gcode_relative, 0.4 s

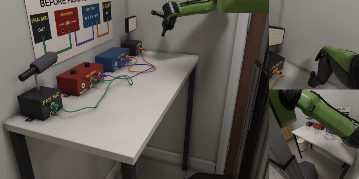R 317 -519 140, 20 -37 -91, -21 -92 33, 26, tips 16 19 107, 16 75 108, 6 44 74, -10 41 66. Base. Camera 283 882 419, 14 -90 -41, -99 -14 -2

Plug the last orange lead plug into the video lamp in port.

G91 G1 X-3.4 Y0.7 Z2.8 A-0.3 B0.6 C0.2 S25.9
